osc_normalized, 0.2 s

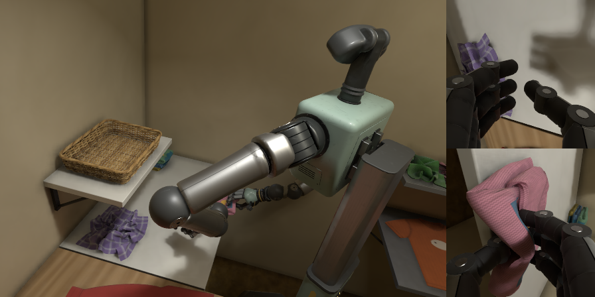R 415 -4 844, 71 46 -54, 45 30 84, 2, tips 0 -8 143, 23 5 145, 0 12 147, -23 4 144. L 382 321 916, 64 10 -77, -76 -11 -64, 7, tips 0 13 145, 23 -12 147, 0 -12 147, -23 -12 147. Base. Camera -250 872 1833, 56 -64 -53, -69 -71 13

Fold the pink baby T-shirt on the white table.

[0.023, 0.012, 0.058, -0.023, 0.020, 0.001, 1.00, 0.000, 0.000, 0.000, 0.000, -0.008, 0.000, 0.000, 0.000, 0.000, 0.000, 0.000, 0.000, 0.000, 0.000, 0.000, 0.000, 0.000, 0.000, 0.88, 0.000, 0.000, 0.000, 0.000, 0.000, 0.000, 0.000, 0.000, 0.000, 0.000, 0.000, 0.000, 0.000, 0.000, 0.000]
